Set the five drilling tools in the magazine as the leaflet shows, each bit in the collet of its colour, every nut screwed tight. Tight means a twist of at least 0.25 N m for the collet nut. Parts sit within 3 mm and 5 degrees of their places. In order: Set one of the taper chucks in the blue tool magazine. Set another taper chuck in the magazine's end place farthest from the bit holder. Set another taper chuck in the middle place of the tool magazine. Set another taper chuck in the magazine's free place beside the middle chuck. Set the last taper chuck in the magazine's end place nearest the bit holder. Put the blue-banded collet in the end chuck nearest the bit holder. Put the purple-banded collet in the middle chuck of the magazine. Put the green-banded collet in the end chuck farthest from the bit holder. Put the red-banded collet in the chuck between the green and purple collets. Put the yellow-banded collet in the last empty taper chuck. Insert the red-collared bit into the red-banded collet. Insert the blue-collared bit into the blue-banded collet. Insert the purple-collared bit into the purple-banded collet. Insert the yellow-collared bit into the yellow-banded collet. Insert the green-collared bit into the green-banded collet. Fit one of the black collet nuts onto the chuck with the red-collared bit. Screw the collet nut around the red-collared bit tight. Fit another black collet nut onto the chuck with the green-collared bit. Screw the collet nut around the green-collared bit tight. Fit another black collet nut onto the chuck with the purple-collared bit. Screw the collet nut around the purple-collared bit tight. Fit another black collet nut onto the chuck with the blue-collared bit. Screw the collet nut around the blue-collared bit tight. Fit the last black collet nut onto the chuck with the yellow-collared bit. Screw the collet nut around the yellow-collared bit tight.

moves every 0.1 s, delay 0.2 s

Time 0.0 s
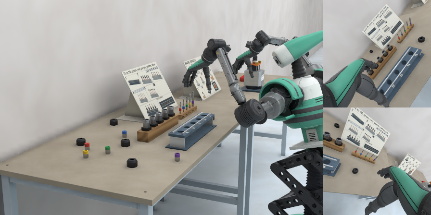C514 R609605848500600500429500570096t515488623i521606624m504606625r487607622l472604602e688574889 L546603760499600500571500430096t515512623i521394624m504394625r487393622l472396602e591618698

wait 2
Li501500500r500511501l500502501
Li502500500m501500500r500542494l502524507
Li502500500m502500500r502563467l506554496
Lr503551448l507561468
Ll505539455
Ll501511465
Ll500499484
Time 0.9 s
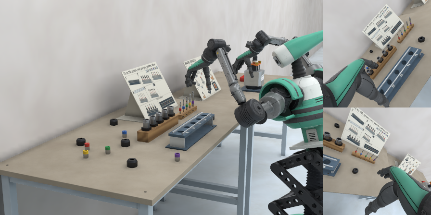C514 R609605848500600500429500570096t515488623i521606624m504606625r487607622l472604602e688574889 L546603760499600500571500430096t515512623i523394624m506394625r489457591l477450598e591618698

Li501502501r500499495l500499494
L498498501500495500500t500494501i500509501m500506500
L495496502500487500500t500489501i500514501m500512500e491500506
L490499505500482500500t500489501i500512500m500512500e487501509
L484506508500481500500t500488500i500510500m500512500
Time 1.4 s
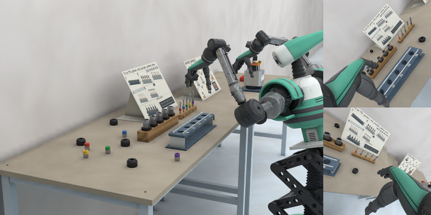C514 R609605848500600500429500570096t515488623i521606624m504606625r487607622l472604602e688574889 L545602760499600500573500432096t515511623i524398625m506395625r490460567l478461560e590618698

L478513510500481500500t500487500i500511500m500512500
L474518511499481500500t500487500i500511500m500512500
L473519511499481501500t500498500i500499500m500504500
L472520512500481501500t500491500i500503500m500504500r500500499l500500498
L472520512500481501500t500499500i500503500l500500499
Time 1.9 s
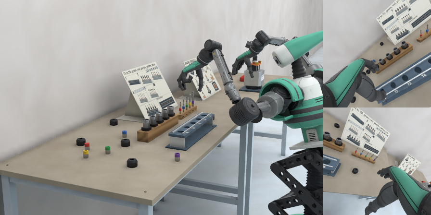C514 R609605848500600500429500570096t515488623i521606624m504606625r487607622l472604602e688574889 L536607765500600500592500460059t515491624i523418626m506415625r490460566l478461560e585618702

L472521512500480500500t500496500i500504500m500505500
L473521512500480500500t500496500i500502500
L472520512500481501500t501485498i500506499m500507498r500500498l501499498
L472520512500481501500t500498500i500502500m500501500r500500501l501500500
L473520512500481501500t500503500r500500501
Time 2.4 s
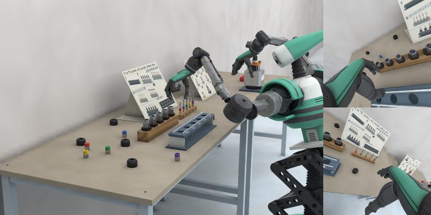C514 R609605848500600500429500570096t515488623i521606624m504606625r487607622l472604602e688574889 L521617771501600500600499496050t515485624i523421626m506421625r490460566l478461559e580615708

Re500500500 L473520512499481501500i500498500e486491520
L472520512499481501500l500500501e486489523
L472518511500481501500e487488525
Re501498499 L473521512500481501500e487488527
L475519510500480501500
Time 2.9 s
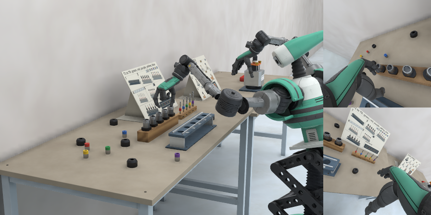C514 R609605848500600500429500570096t515488623i521606624m504606625r487607622l472604602e688574889 L506628778500600500595500531047t515484624i523423625m506422625r490460566l479461559e572612719

L479518509500480501500
Re501500500 L486516507500481501500e492491525
L493513503500481501500e495489521
L497507500500486501500e497492514
L499502500500494500500e499495507
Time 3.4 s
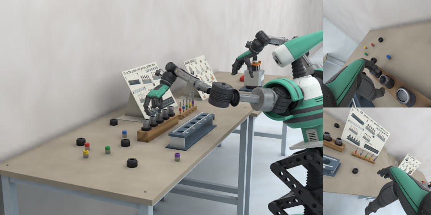C514 R609605848500600500429500570096t515488623i521606624m504606625r487607622l472604602e688574889 L493639783500600500578500563047t515484624i523423625m506422625r490460566l479461560e566606734

hold
hold
L501501500t500499500m500501500
L501507501t500495500i500504500m500505500
L501513502501500500500
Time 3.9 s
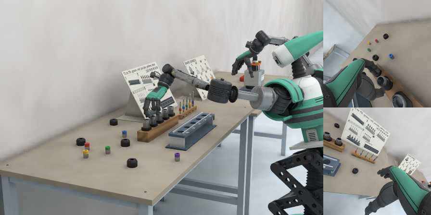C514 R609605848500600500429500570096t515488623i521606624m504606625r487607622l472604602e688574889 L493640783500600500569500572047t515484624i523423625m506422625r490460566l479461560e565604737

L500513501t500495500i500505500m500505500
L500510500t500496500i500504500m500505500
L501506500t500496500i500504500m500505500
Lt500497500i500504500m500505500
Lt500496500i500504500m500505500
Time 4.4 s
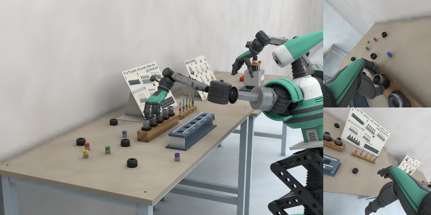C514 R609605848500600500429500570096t515488623i521606624m504606625r487607622l472604602e688574889 L493646784500600501569499572035t515478624i523428625m506429625r490460566l479461560e565605737

Lt500496500i500504500m501505500
Lt500496500i500505500m501500500
Lt500495499i500502500m500503499
Lt501484496i499507498m499509496r500500498l500500498
Lt502475491i498512496m499514494r500500497
L500498500t501481494i499510497m500511496l501500497
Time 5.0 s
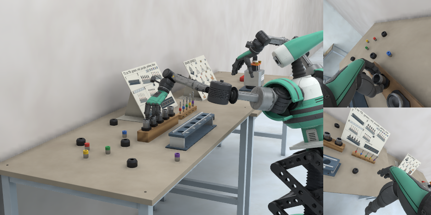C514 R609605848500600500429500570096t515488623i521606624m504606625r487607622l472604602e688574889 L493646784500600501569499572026t516474624i524433626m506433626r490460566l479461560e565605737

L500491500t501480494i499511497m500512496r500500497l501499497
R501499500 L500481500r500500497
L500468500t502477493i498512497m499513495r500500497l500500498
L504459499t502474491i498513496m499514494r500500497l500500498
L516461492t503471489i498514495m500515493l500500498
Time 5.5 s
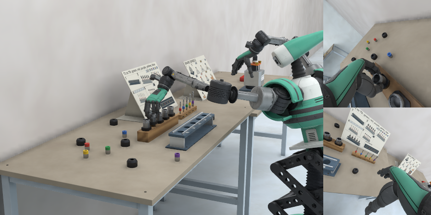C514 R609605848500600500429500570096t515488623i521606624m504606625r487607622l472604602e688574889 L493644784500600501569499572024t515473624i524434625m506435626r490460562l479460556e565604737

L529470485r500499497l500499498
L533482482l500499498
L532490483
L530495483r499499499l500499499e511505475
L529496484e514496476
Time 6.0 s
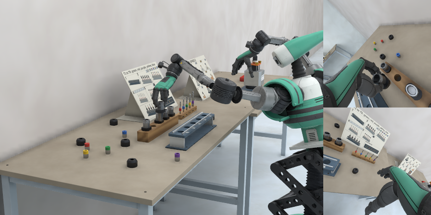C514 R609605848500600500429500570096t515488623i521606624m504606625r487607622l472604602e688574889 L502628779500600501570500572023t516473624i525434625m507435625r491459558l479460552e568602730

L528496485e516490478
L527495486500499500500r500499499l500499499e516489480
L526496485e517491480
L526496485e518490481
L526497485e519491481
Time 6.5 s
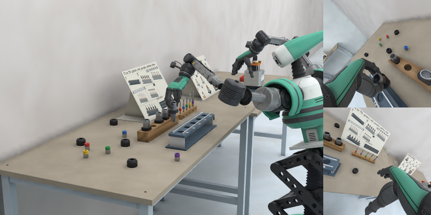C514 R609605848500600500429500570096t515488623i521606624m504606625r487607622l472604602e688574889 L519626770499600501569500572023t516472624i525434625m507435625r490458556l478458551e575601717

L526497485e520491482
L523502487e519492484
L518507490e516492488
L510505494500499499500e510494493
Le504497498
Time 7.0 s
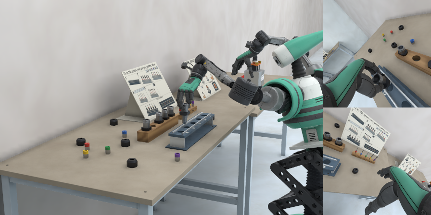C514 R609605848500600500429500570096t515488623i521606624m504606625r487607622l472604602e688574889 L530627764499600501570500572023t516472624i525434625m507435625r490458556l478458551e585597707

L501499499
hold
hold
hold
hold
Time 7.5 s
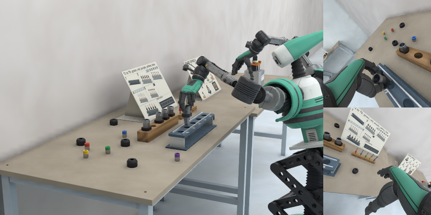C514 R609605848500600500429500570096t515488623i521606624m504606625r487607622l472604602e688574889 L533629762500600501569499572023t516472624i525434625m507435625r490458556l478458551e588596705

L501497500
L501497499t504471489r500499500
L501497499
hold
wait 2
L502497504498497500500e496493507
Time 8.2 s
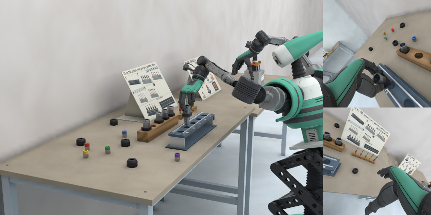C514 R609605848500600500429500570096t515488623i521606624m504606625r487607622l472604602e688574889 L533628762500600501569499572023t517472624i525434625m507435625r490457556l478458551e588596705

L503498508496494500500e492489513
L502498508
hold
L501497500500500500500
hold
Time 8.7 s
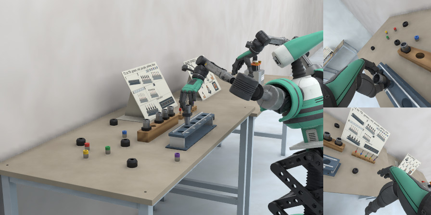C514 R609605848500600500429500570096t515488623i521606624m504606625r487607622l472604602e688574889 L533629764500600497565502576023t517472624i525434625m507435625r490457556l478458551e586593709

hold
L500507499500503499500e503499497
L500517499499505499500e507495496
L501523498e509488498
L501524499500501500500e510483501
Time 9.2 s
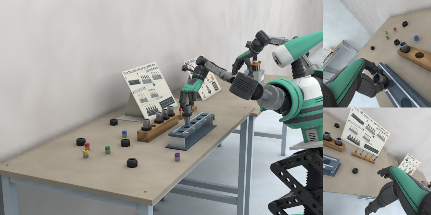C514 R609605848500600500429500570096t515488623i521606624m504606625r487607622l472604602e688574889 L533630764501600497566502575023t517472624i525434625m507435625r490457556l478458551e586593708

L501518500e507485502
L501513500e504491502
L501506500e502495501
L501504500
hold
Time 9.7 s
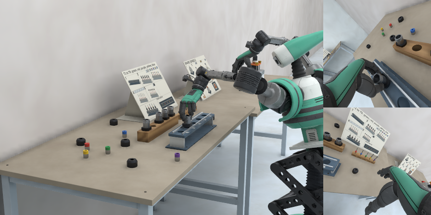C514 R609605848500600500429500570096t515488623i521606624m504606625r487607622l472604602e688574889 L533641764502600496569502573023t517472624i525434625m507435625r490457556l478458551e590586709

hold
Lt502472489i496515495m499515494
hold
L500498500
hold
hold
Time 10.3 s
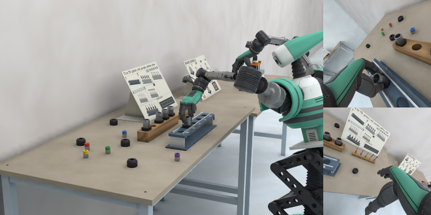C514 R609605848500600500429500570096t515488623i521606624m504606625r487607622l472604602e688574889 L533643764501600496569502573023t517472624i524433625m506435626r490457556l478458551e590586709

hold
L501499500t502476492i499513496m500513495
L501501499t501490497i499506498m500505498
L501501499500499500500t500501500i499500500m500499500
L501500500t500501500i499499500
L501496500500500500500t500501500i500498500m500498500e502495502
L501490500500501500500t500502500i500498500m500498500e506489502
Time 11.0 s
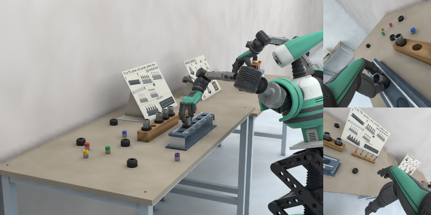C514 R609605848500600500429500570096t515488623i521606624m504606625r487607622l472604602e688574889 L533643764501600496568502573026t517474624i523432625m506434626r490457556l478458551e590586709

L500482500t500505500i500496500m500495500e509484504
L498477501500502500500t499510500i500490500m500490500r500500503l500501501e508486504
L485478502500508500500r500502506l500501504
L470482502501514501500i500496500m500494499r500501504l500502504
L460493503501517500500t499502500r500502505l501502506
